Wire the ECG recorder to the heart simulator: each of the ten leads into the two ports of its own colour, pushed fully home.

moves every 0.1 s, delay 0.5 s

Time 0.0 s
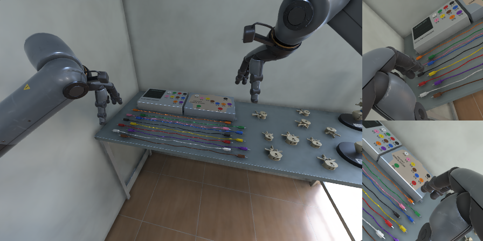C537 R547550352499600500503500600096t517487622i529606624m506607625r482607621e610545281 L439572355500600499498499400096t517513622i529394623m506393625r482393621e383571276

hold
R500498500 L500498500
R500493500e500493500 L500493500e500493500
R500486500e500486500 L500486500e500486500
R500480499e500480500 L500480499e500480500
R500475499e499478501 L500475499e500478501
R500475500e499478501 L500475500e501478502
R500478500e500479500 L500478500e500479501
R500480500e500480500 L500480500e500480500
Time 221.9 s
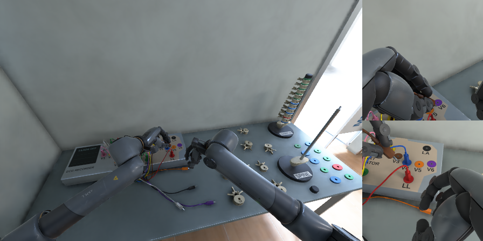C537 R507638348457588479498522598004t518532607i525560607m506544574r487540566e589611269 L481620367542588524495529404003t517462623i524445624m506441624r486457556e399606268

R506511491506502487500 L492511526494496516500t504471485i499515493m500517491
R506514491505502487500 L492518528495496515500
R508519490505501487500 L492529525497497510500t504471486
R509523488505501489500 L493538520499499505500
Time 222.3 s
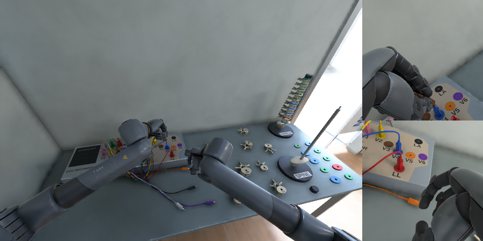C537 R510642345475596488504513599008t517529608i525564609m506544575r487540566e590611268 L477620376518597518495519402002t517462623i524446624m506441624r486457556e403599282

R507522490503501493500e503502493 L496535511
R504518494e503500495 L499525504
R502510498 L500514500t504472487m500516493
Lt503479491i499512495m500513494
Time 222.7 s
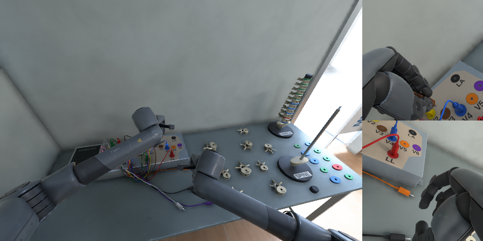C537 R513647342491600496507504600008t517529608i525564609m506544575r487540566e590612267 L473626386499599512497512401002t517462622i524446624m506441624r486457556e412595291

hold
Lt503478491m500513494
hold
R500500500
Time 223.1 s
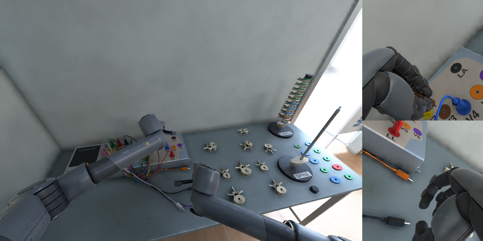C537 R516656339500600500509500600008t517529608i525564609m506544575r487540566e591613265 L472640390496599511497511401002t517462622i524446624m506441624r486457556e415598291

hold
L500499500
hold
hold
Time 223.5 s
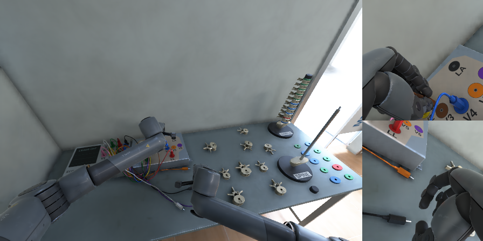C537 R516656339500600500509500600008t517529608i525564609m506544575r487540566e591613265 L472640390496599511497511401003t517463623i524446624m506441625r486457556e415598291

hold
R498506501 L499505501
R496512502 L498510501499500500500
R495517502 L498512501
R496519502 L499509501
R497520501 L500507500
R498519501 L500506499
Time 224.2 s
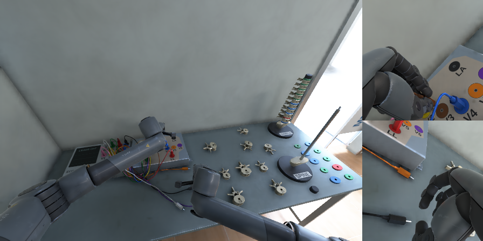C537 R516657339500600500509500600008t517529608i525564609m506544575r487540566e590613265 L472640390496599511497511401003t517463623i524446624m506441625r486457556e415598291

R499516500 L500506499
R499510500t500503500i500497500 L500505500
R500505500t500506500i500495500 L501506500
Rt500505500 L500508500t503476490i499513495m500514494
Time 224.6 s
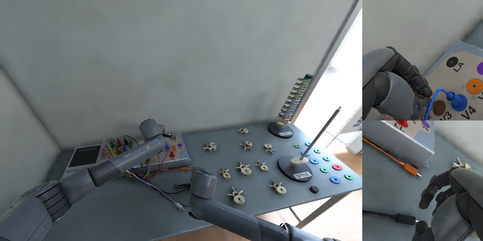C537 R514664340500600500509500600008t517529608i525564609m506544575r487540566e588615264 L471644391496599510497510401003t517463623i524446624m506441625r486457556e416599290

Ri500495500 L500510500t504473488i499514494m500515493
Rt501501499i500497498m500500499 L499513500t504470486i499516493m500517492
Rt501505497i499493496m500500497r500500497 L499514500t504469484i499517492m500517491
Rt501510495i499490494 L498516500e500502500
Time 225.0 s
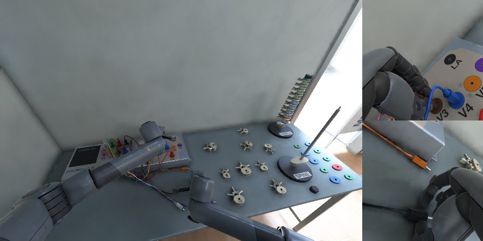C537 R514670340500600500509500600006t517531607i525562609m506544575r487540566e586616264 L471647391496599511497510401003t517463623i524446624m506441625r486457556e416600290

Rm500500497r500500497 L498519500t505469485e500502499
Rt502511495i499490495m500500497r500500497 L498521500
Rm500500497r500500497 L498517500
Rm500500497r500500497
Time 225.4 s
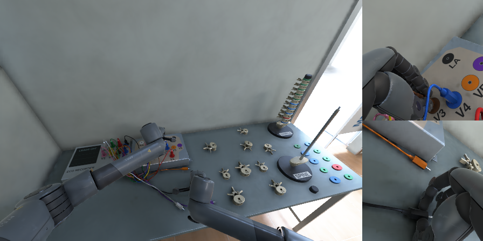C537 R514670341500600500509500600002t518533607i525559608m506544573r487540566e586616264 L471648392496599512497511401002t516462622i524446624m506442625r486457556e417601291

Rm500500497r500500497 L498518500
hold
Ri499490495m500500497r500501498
hold
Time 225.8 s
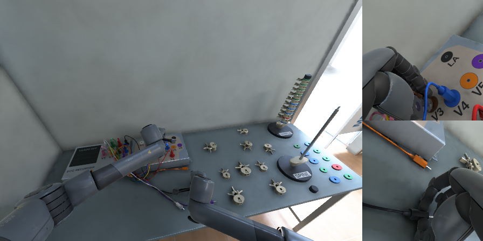C537 R514670341500600500509500600000t516534607i525558607m506544570r487540562e587617265 L471650392496599512497512401001t516462622i524447624m506442624r486457556e417601291

R500502503
R499503505t503511495m500501498r500501499
hold
hold
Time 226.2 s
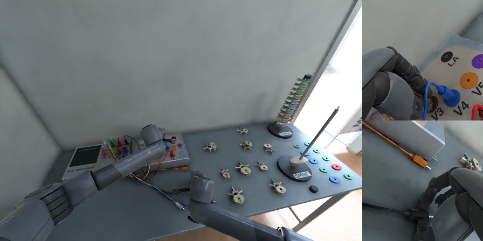C537 R514670341500600500509500600000t516534607i525558608m506544566r487541558e586617265 L471650392496599512497512401001t516462622i524447624m506442624r486457556e417601291

R500501503 L499516500
R500494503e503497503 L499508500t504474488i499513494m500514493r500500501
R499485504e503495505 L499501500t502489496i500502498m500505497r500501505
R496475505498500503500e503494506 L499499500t501506500i501491500m500495499
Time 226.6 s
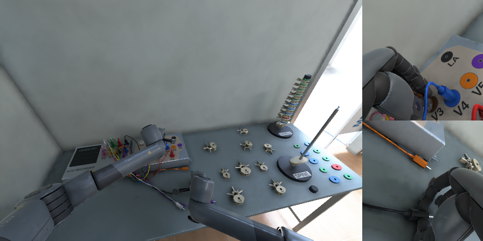C537 R514670341500600500509500600000t516534607i525557608m506545564r487542557e586617265 L471650392496599512497512401001t516462622i524447624m506442624r486457556e417601291

R494469505496500507500e503494506 L499499500t500511501i501488500m500493500r500502507
R494471505495500510500e504495505 L499497500t500512502i501488501m500493501r500501506
R495477505494500511500 L500495500t500508501
R494481506494500512500 L501487499t500502500i500498500m500499500r500500502
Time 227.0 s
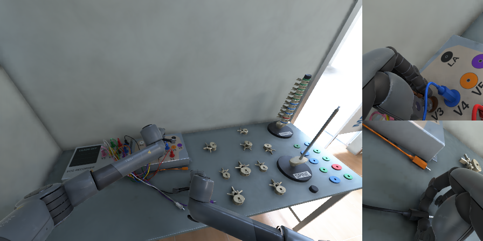C537 R514668341500600500509500600001t516534607i525557608m506545563r487542557e587615266 L471649391496599511497511401002t516462622i524446624m506441624r486458557e416600291

R494484506494500512500 L501477496i500501500
R494486506494500512500 L501466488501500499500
R494486506494499512500 L501460481501500497500
R493487506494500512500 L502463475502501492500
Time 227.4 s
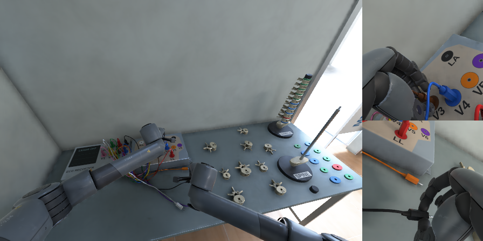C537 R511656343489599494508507599001t516534607i525557608m506545563r487542557e588613267 L471648391496599510497510401022t517472624i525433624m506434625r487460565e416600290

R493488506494500512500 L503469473504502487500e474501480
R493488507494500512500 L502478474505502484500
R492488508494500512500 L501484476505502483500
R491488508494500512500 L501488478504501483500
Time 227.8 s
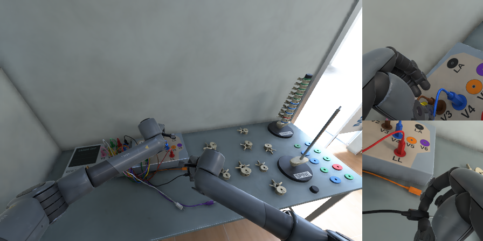C537 R508649345471595485506517598001t516534607i525557608m506545563r487542557e588613268 L472637387497599511497511401023t517473623i525433624m506434624r487460566e411598289

R490488508494500512500 L502489478504501483500
R488486510494500511500 L502491478505502483500
R486484512495500511500 L502493478505502483500
R485485511497500508500 L503493477505502483500
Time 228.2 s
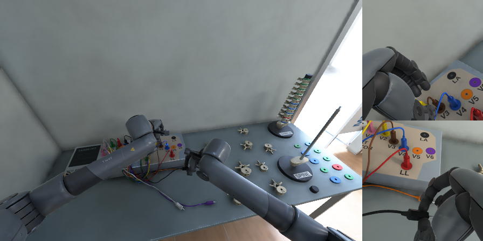C537 R504643347455586477502527596001t516534607i525557608m506545563r487542557e587612270 L473625377517597518498518402023t517473623i525434624m506434624r487460566e401600279

R488489508498500504500 L504494474505502484500
R493494505 L507495469505502484500
L509497467505502484500e503516458
L511501473504501489500e507514467
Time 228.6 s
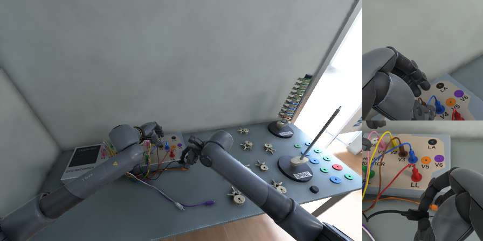C537 R499637351441575469496535593001t516534607i525557608m506545563r487542557e583612273 L475620367541588524501525403023t517473623i525434624m506434624r487460566e395605265

L512505482502500494500
L509504492
hold
L500501500
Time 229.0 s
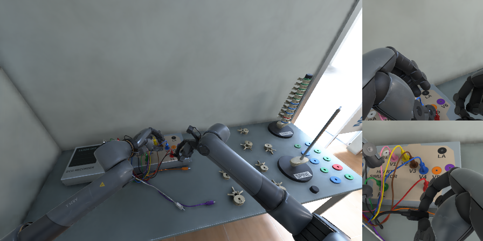C537 R494633354437570467494538592001t516534607i525557608m506545563r487542557e581611276 L478617355561574528506532405023t517473623i525434624m506434624r487460566e395611248

Rt504511495i499490496r500501499
hold
hold
R501499499
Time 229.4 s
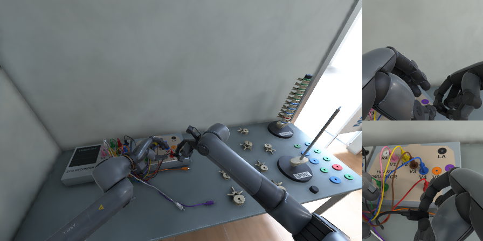C537 R494633354437570467494538592001t516534607i525557608m506545563r487542557e581611276 L482618349567567530508534406023t517473623i525434624m506434624r487460566e398615242

R500498497
hold
hold
R501500500t504513494i499488493
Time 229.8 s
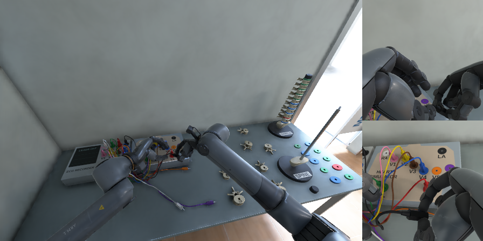C537 R494633354437570467494537592001t517534607i525557609m506545563r486543556e581611276 L482618349567568530508534406023t517473623i525434624m506434624r487460566e398615243

hold
hold
L503504501501501500500
L507510502503501500500
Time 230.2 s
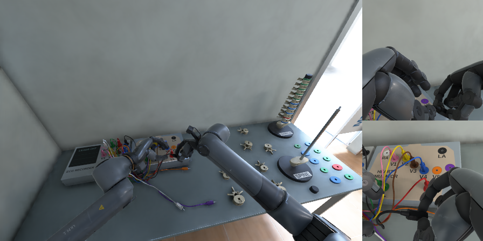C537 R494633354437570467494537593000t517534607i525557609m506545563r486543556e581611276 L482618349567568530508534406023t517473623i525434624m506434624r487460566e398615243

L511514503503501499500
L513515504503501499500
L514514504
L513514504501501500500t500499500i500501500m500501500
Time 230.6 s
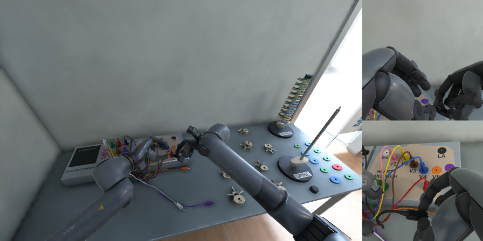C537 R495633354437570467494537592000t517535607i525557609m506545563r486543556e581611276 L483619349567567530507534406023t517473623i525434624m506434624r487460566e398615243

Rt503512494i499489493 L510511503t500496500i500504500m500505500
L506507502
L503503501t500496500i500504500m500505500
Lt500497500i500504500m500499500
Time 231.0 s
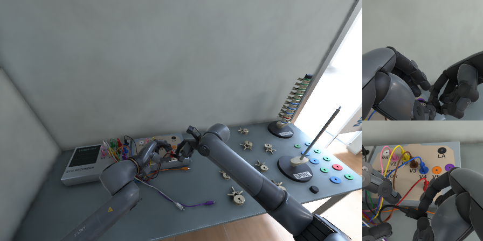C537 R495633354437570467494537592000t518535607i525557609m506545563r486543556e581611276 L487624351568566532506538408023t517473623i525434624m506434624r487460566e404620242

Rt503511495 Lt500497500i500504500
Lt500497500i500505500
Lt500497500
Li500501500m500501500
